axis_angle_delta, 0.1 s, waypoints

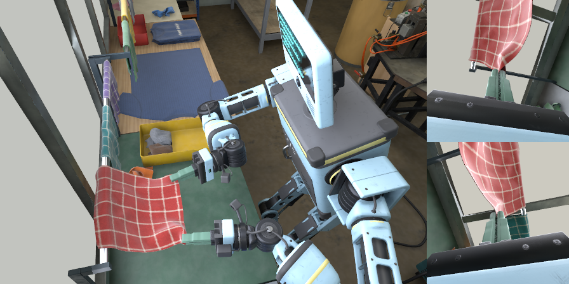R 559 75 368, 97 23 -6, 6 0 100, 2. L 553 268 368, 98 -19 -6, -6 0 -100, 2. Base. Camera 564 574 1086, -16 -64 -75, -97 22 2

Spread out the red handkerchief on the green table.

right position: -1.1 -0.4 -0.1; rotation: -0.01 1.00 -0.04 3.9; gripper: 0.0
left position: -1.1 -0.3 -0.1; rotation: 0.02 1.00 0.01 3.9; gripper: 0.0
base: 0.0 0.0 0.0
